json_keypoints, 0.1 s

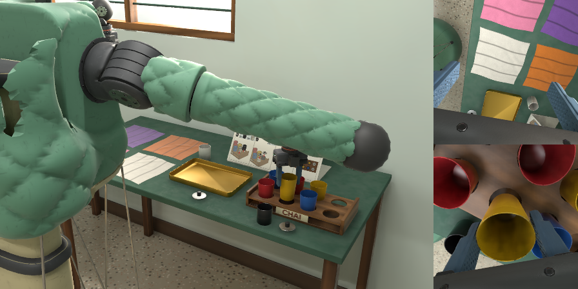R 621 -464 900, 0 0 -100, 64 -77 0, 59. L 679 360 1224, 0 0 -100, 100 -7 0, 110. Base. Camera -738 -871 1626, 82 42 -39, 46 -89 1
{"right": {"points": [620.7, -464.5, 1020.1, 595.6, -433.9, 900.1, 646.1, -494.5, 900.0]}, "left": {"points": [678.5, 359.8, 1343.8, 743.8, 355.2, 1224.0, 614.1, 364.0, 1223.5]}, "base": [0.0, 0.0, 0.000]}

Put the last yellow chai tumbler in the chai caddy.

{"right": {"points": [620.8, -464.5, 1017.6, 597.2, -435.8, 897.6, 644.6, -492.6, 897.5]}, "left": {"points": [678.4, 359.9, 1343.8, 743.8, 355.3, 1224.1, 614.1, 363.8, 1223.5]}}
